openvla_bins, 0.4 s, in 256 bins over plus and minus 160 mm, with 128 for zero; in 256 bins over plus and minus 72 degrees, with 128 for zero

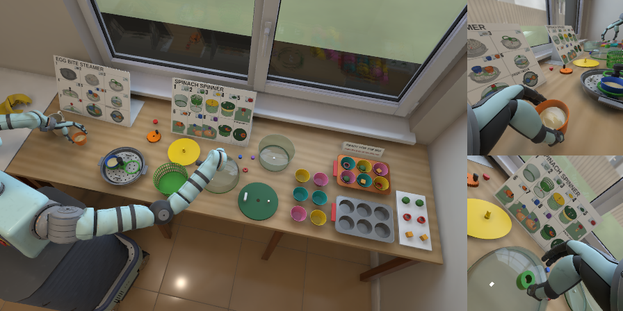R -68 27 1399, -4 51 86, 19 -84 51, 48, tips 13 9 105, 18 70 106, 3 69 105. L -775 -92 1511, 44 76 48, -66 63 -40, 59, tips 12 -7 105, 17 -81 106, 3 -76 105. Base. Camera 1354, 3 -51 -86

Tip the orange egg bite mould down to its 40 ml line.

128 128 128 128 128 128 151 128 128 128 128 128 128 128 128 128 130 139 143 128 128 128 139 128 128 128 128 128 128 128 128 128 128 128 128
